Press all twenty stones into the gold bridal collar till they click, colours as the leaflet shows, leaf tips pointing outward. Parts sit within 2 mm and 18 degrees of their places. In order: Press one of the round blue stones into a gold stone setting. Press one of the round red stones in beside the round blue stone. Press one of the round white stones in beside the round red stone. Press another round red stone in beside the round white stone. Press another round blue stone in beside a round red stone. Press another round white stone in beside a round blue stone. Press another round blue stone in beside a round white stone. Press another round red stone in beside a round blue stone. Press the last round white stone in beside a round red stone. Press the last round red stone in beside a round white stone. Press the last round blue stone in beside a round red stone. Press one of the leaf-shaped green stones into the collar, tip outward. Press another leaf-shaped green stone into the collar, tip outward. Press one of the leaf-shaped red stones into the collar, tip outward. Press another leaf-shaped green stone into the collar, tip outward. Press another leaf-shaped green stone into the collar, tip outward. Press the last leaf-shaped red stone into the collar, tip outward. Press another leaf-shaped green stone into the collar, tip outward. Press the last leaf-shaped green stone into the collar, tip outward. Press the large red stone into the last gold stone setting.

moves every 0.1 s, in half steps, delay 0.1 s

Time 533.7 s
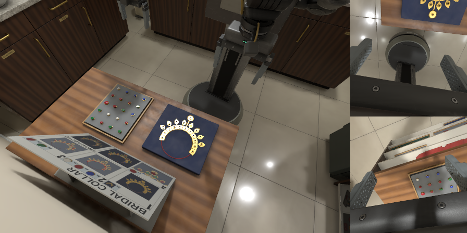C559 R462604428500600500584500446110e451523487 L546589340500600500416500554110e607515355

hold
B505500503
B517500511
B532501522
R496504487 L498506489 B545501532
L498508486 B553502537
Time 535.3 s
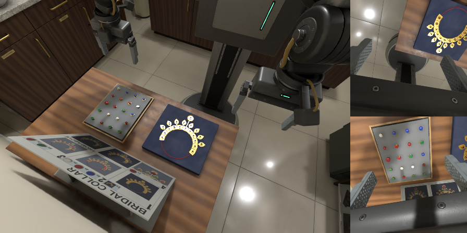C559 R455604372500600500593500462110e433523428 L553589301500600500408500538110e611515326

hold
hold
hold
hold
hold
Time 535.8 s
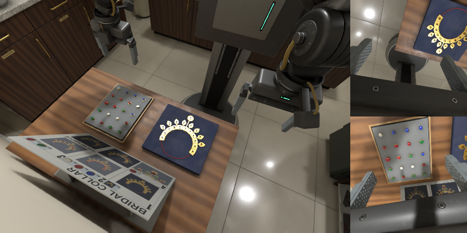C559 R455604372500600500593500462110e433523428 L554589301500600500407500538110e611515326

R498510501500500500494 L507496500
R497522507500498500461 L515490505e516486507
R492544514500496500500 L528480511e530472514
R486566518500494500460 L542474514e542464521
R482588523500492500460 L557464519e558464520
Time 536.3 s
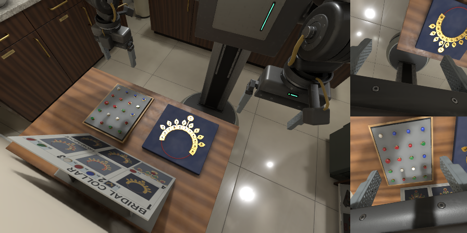C559 R454610373500600500593500464087e432525428 L557587302500600500407500538110e614512327

R480600524500490500460 L564460519e567466520
R481606526500488500461 L563460517e562466523
R482606523500486500500e469578503 L553468516e549466529
R483608522500486500500e471586502 L536478513
R484608520498488501500e473590505 L521486508
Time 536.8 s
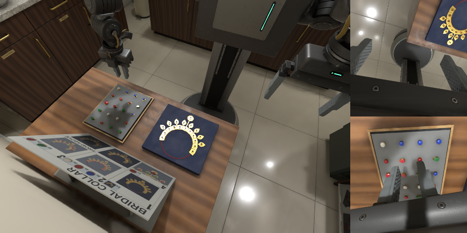C559 R449636379500600501596500474027e424541429 L572578306500600500407500538110e629504333

R486600516498490501500
R490582511500492500500e487564501 L504498500
R496558505e491548501
R499538503e494534501
R501516502498498501500
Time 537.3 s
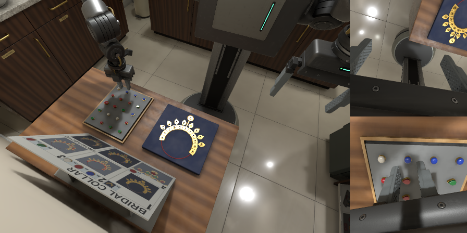C559 R446656382500600501598500480027e420559429 L573577306500600500407500538110e631502334

hold
R500500500
L500500500
hold
R500506500
R498520501
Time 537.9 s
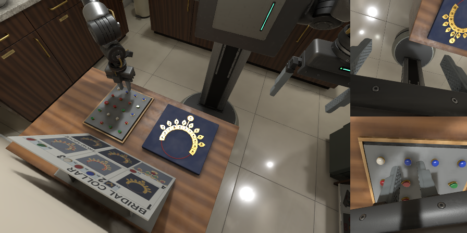C559 R446658382500600500598500481027e420561429 L573577307500600500407500538110e631502334

R499530503
R499530503
R500522500e499522498
R500514500e498524504
hold
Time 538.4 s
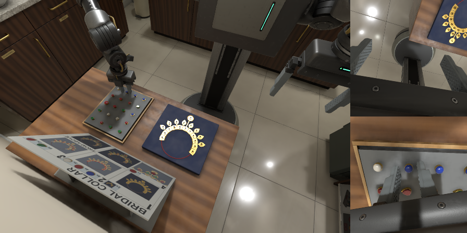C559 R446664382500600500598500481027e420564428 L573577307500600500407500538110e631502334

R500502500
hold
R500500500500500500473
hold
hold
hold
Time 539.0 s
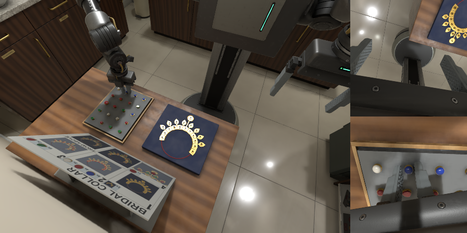C559 R446665382500600500598500481013e420567428 L573577307500600500407500538110e631502334

R500498500
R502488499
R503476498
R512456490
R526442477500498500500
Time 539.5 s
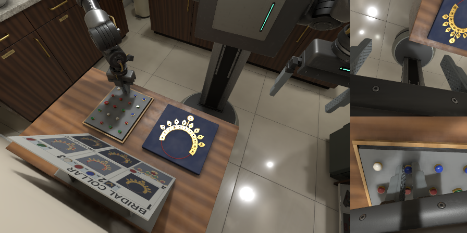C559 R446662382500600500598500481012e420565429 L573577307500600500407500538110e631502334

R547442451500496500500
R567456434502494499500
R580472421502492499500
R583484417500492500500e549478389
R583492417500492500500e553480393
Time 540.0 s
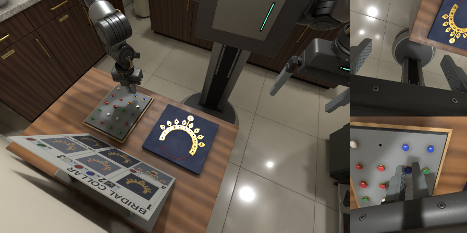C559 R459651370500600500599500484012e425559414 L573577307500600500407500538110e631502334

R584496419500492500500
R584498419500490500500
R583498417498490501500
R584500416497490499500
R584500419499490498500e576498422
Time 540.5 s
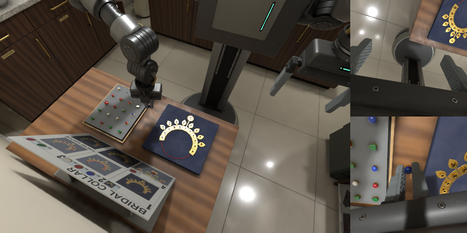C559 R479650349500600501600500492012e440556388 L573577307500600500407500538110e631502334

R584500419499492498500
R584498416500492500500
R584500416498492501500
R583502417498490501500
R582508420498492501500
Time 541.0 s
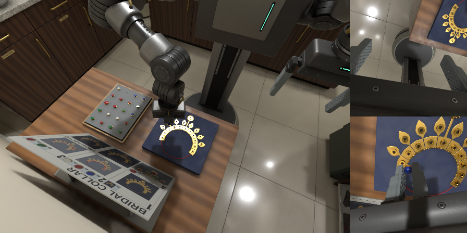C559 R500650328500600501600500500012e462557369 L573577307500600500407500538110e631502334

R582510420500492500500e607510449
R573516428e599516459
R562520440497496499500e587520469
R541524460497496499500
R518522479
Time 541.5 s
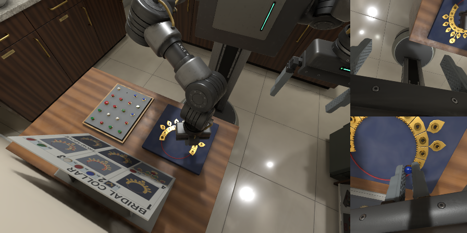C559 R519653310500600501600500505012e487561357 L574577307500600500407500538110e631502334

R505514492
hold
R500500500
hold
hold
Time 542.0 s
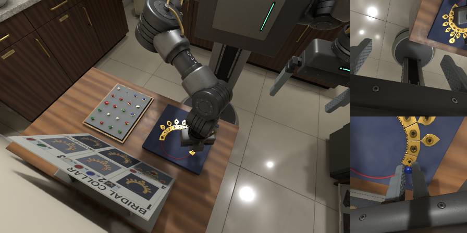C559 R522656307500600500600500507012e491564356 L573577307500600500407500538110e631502334

R502514499
R502526499
R502530499
R500522500
R500518500
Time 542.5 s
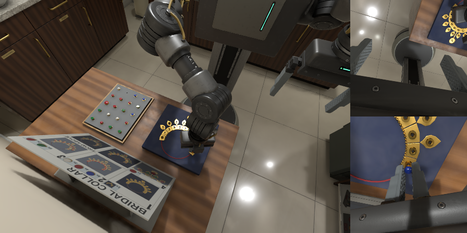C559 R522660307500600500600500507012e492567355 L573577307500600500407500538110e631502334

R500516500
R500518500
R500520500
hold
hold
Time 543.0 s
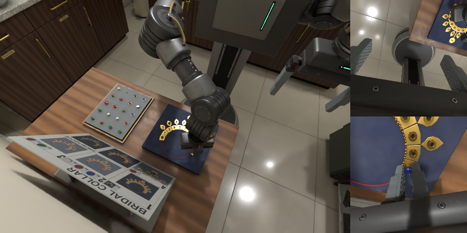C559 R522662307500600499600500507012e493569355 L574577307500600500407500538110e631502334

R501508502
R501500502
R501498502
hold
hold
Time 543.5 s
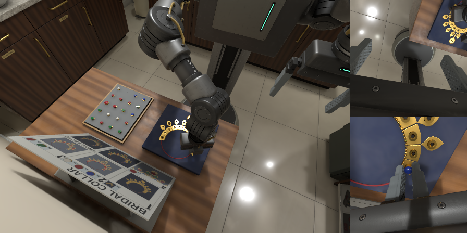C559 R522662307500600500600500507012e492569355 L573577306500600500407500538110e631502334

hold
hold
R501498502500500500510
R501498502500500500508
hold
R500498500
